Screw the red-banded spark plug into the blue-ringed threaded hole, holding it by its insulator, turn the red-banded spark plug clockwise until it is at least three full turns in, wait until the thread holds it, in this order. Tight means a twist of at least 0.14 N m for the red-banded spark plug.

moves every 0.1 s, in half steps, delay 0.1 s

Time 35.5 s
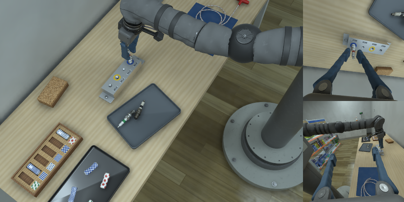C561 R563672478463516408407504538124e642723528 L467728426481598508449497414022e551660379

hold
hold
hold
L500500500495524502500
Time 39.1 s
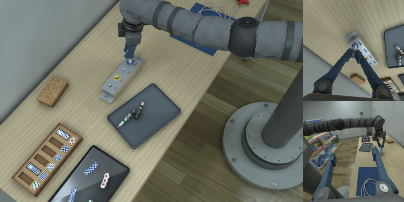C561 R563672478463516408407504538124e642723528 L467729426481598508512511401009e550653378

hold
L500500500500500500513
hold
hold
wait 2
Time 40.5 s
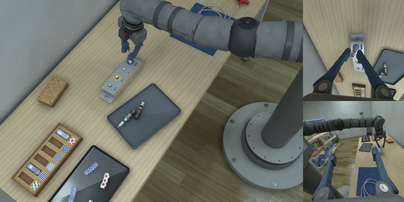C561 R563672478463516408407504538124e642723528 L467729426481598507577520439022e550654379

L500500500528360490500
L500500500528360490500
L500500500528360490500
L500500500528360490500
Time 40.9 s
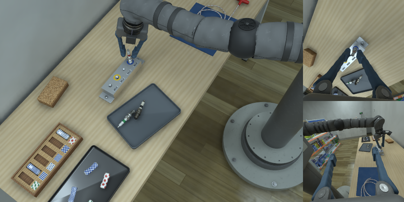C561 R563672478463516408407504538124e642723528 L467729426481598508597518514022e550654378

L500500500528362490500
L500500500528362490500e501512503
L500500500528362490500
L500500500529360488500
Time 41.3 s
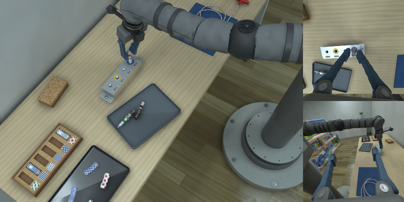C561 R563672478463516408407504538124e642723528 L467729426480598508559505581022e551656378

L498500499526360489500
L500500500526360489500
L500500500526360489500
L500500500528360490500
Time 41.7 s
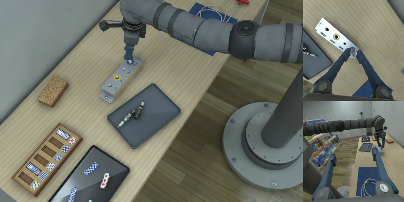C561 R563672478463516408407504538124e642723528 L467729426481598507484490598022e551657379

L500500500528362490500
L500500500528362490500
L500500500528362490500
L500500500526360489500
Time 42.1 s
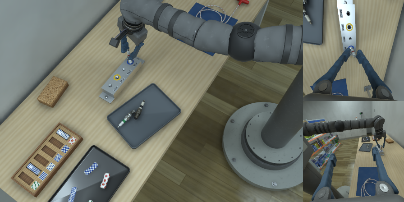C561 R563672478463516408407504538124e642723528 L467729426480598508419479556022e551657378

L500500500527360487500
L500500500529360488500
L500500500528360490500
L500500500528360490500
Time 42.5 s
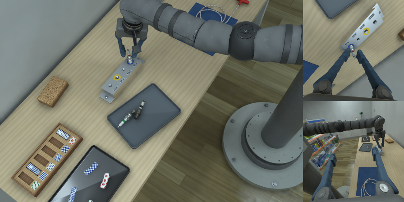C561 R563672478463516408407504538124e642723528 L467729426481598508404483478022e551658378

L500500500526362489500
L500500500526368489500
L500500500518404491500
L500500500511446497500
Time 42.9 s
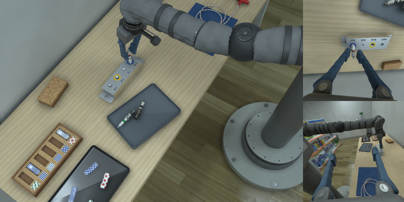C561 R563672478463516408407504538124e642723528 L467729426481598508442495418022e551659379

hold
hold
hold
hold
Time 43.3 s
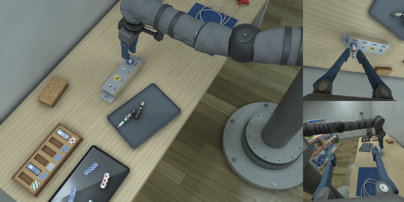C561 R563672478463516408407504538124e642723528 L467729426480598508450497413022e551659378

hold
L500500500500500500478
hold
hold
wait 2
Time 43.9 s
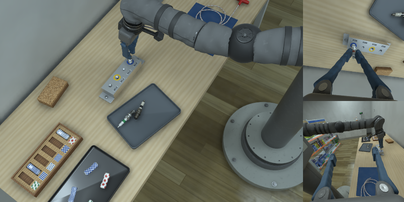C561 R563672478463516408407504538124e642723528 L467729426480598508450497413009e551659378

L500500500
L500500500495524502500
L500500500486566504500
L500500500480604508500
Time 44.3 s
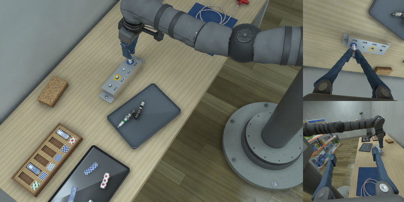C561 R563672478463516408407504538124e642723528 L467729426480598508445495417008e551659379

L500500500475626509500e500500500
L500500500472636510500
L500500500471638512500
L500500500471640512500
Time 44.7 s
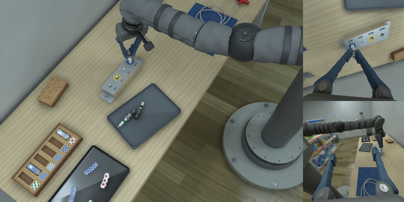C561 R563672478463516408407504538124e642723528 L467729426481598508405484473008e551658380

L500500500473640513500
L500500500473640513500
L500500500473640513500
L500500500473640513500
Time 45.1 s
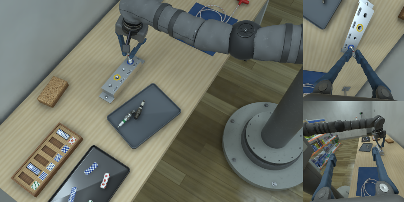C561 R563672478463516408407504538124e642723528 L467729426481598508416480550009e551657379

L500500500473640513500
L500500500473640513500
L500500500474640511500
L500500500472640510500
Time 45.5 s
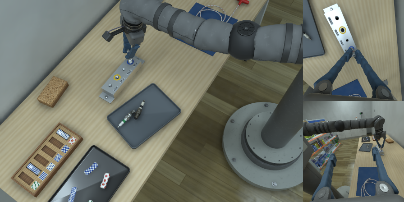C561 R563672478463516408407504538124e642723528 L467729426481598508478488597009e551656379

L501500498472640510500
L501500498471640512500
L501500498473640513500
L501500498471640512500
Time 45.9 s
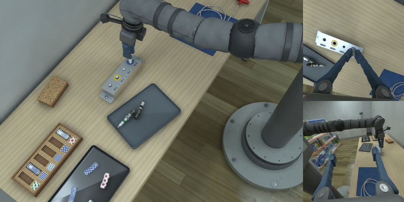C561 R563672478463516408407504538124e642723528 L467729426481598508554504584009e551655378

L501500498472640510500
L501500498471640512500
L501500498471640512500
L500500500471640512500
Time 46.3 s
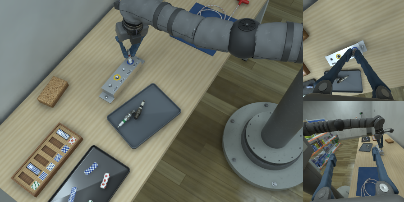C561 R563672478463516408407504538124e642723528 L467729426481598508597517519009e550654378

L500500500471640512500
L500500500471638512500
L500500500473640513500
L500500500474640511500
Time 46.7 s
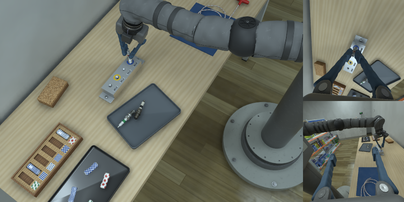C561 R563672478463516408407504538124e642723528 L467729426481598507580520443009e551654379

L500500500472640510500
L501500498477616510500
L500500500486574506500
hold
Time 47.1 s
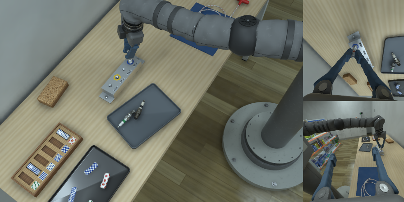C561 R563672478463516408407504538124e642723528 L467729426481598508520511403009e550653379

L500500500497512501500
hold
hold
hold
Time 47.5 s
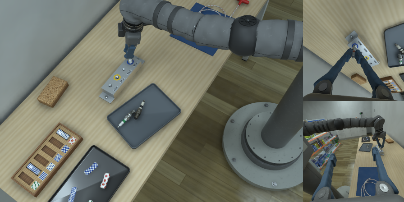C561 R563672478463516408407504538124e642723528 L467729426481598508511510401009e550653379

L500498500
L500496500
hold
hold
L500496500500500500536
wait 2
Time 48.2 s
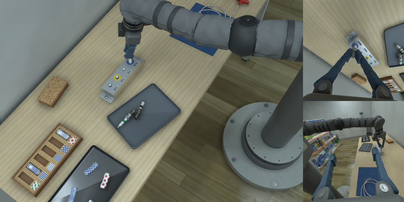C561 R563672478463516408407504538124e642723528 L467729426481598507511510401018e550653379

hold
hold
hold
L504488497e496498482
L509466496500498500500
